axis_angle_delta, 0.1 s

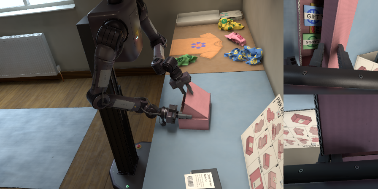R 375 -119 88, 99 -2 -14, 2 100 -1, 3. L 367 -7 160, 42 0 -91, 91 1 42, 27. Base. Camera 488 -1231 1022, -25 79 -56, 97 20 -16

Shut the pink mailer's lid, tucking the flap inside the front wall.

right position: -0.2 0.2 0.1; rotation: 0.49 0.47 0.73 1.9; gripper: 0.0
left position: 0.1 0.2 -0.7; rotation: 0.07 -1.00 0.00 3.4; gripper: 2.4
base: 0.0 0.0 0.0
